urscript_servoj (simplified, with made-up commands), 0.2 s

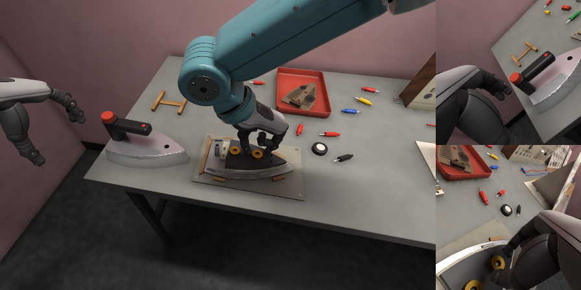R joints 139 4 -128 102 115 -90 170, 473 -122 859, 0 0 -100, -3 -100 0, 16, tips 14 25 124, 15 69 125, 6 45 63. L joints 96 70 -61 134 75 -80 45, 480 245 937, 0 0 -100, -96 29 0, 84, tips 15 3 124, 24 -96 125, 7 -97 125. Torso joints 160. Base. Camera 213 -8 1205, 63 -7 -77, -10 -99 0
right: servoj([2.4246, 0.0722, -2.2303, 1.7834, 2.0024, -1.5746, 2.9693])
right: rq_move(212)
right: set_thumb([0.014, 0.025, 0.124])
right: set_index([0.015, 0.069, 0.125])
right: set_middle([0.006, 0.045, 0.063])
left: servoj([1.6773, 1.2269, -1.0653, 2.3331, 1.3071, -1.4048, 0.7934])
left: rq_move(32)
left: set_thumb([0.015, 0.003, 0.124])
left: set_index([0.024, -0.096, 0.125])
left: set_middle([0.007, -0.097, 0.125])
set_torso([0.160])
set_base([0.000, 0.000, 0.0000])

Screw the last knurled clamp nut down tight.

right: servoj([2.4574, 0.1564, -2.1517, 1.8703, 1.8238, -1.6028, 2.7440])
right: rq_move(173)
right: set_thumb([0.015, 0.015, 0.124])
right: set_index([0.015, 0.077, 0.125])
right: set_middle([0.006, 0.044, 0.070])
left: servoj([1.6762, 1.2253, -1.0667, 2.3326, 1.3048, -1.4047, 0.7941])
